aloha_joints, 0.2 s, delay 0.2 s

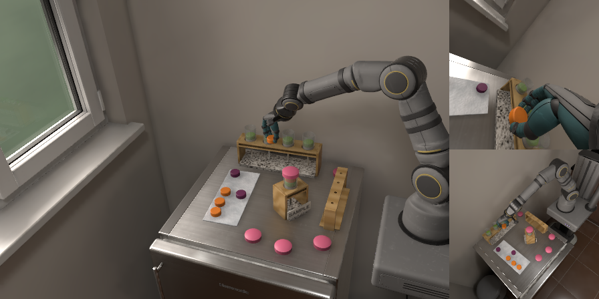R joints 29 24 14 96 -38 31 50, 552 -186 165, 0 0 -100, 77 -64 0, 28, tips 13 19 104, 18 59 105, 3 60 105. Torso joints 574. Base. Camera 177 933 906, 37 -75 -55, -92 -39 -8
[0.514, 0.411, 0.252, 1.672, -0.663, 0.545, 0.866, 0.35, 0.013, 0.019, 0.104, 0.018, 0.059, 0.105, 0.003, 0.060, 0.105, 0.574, 0.000, 0.000, 0.000]

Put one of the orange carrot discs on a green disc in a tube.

[0.735, 0.192, 0.244, 1.888, -0.474, 0.486, 0.644, 0.17, 0.013, 0.031, 0.102, 0.017, 0.052, 0.103, 0.003, 0.055, 0.104, 0.574, 0.000, 0.000, 0.000]
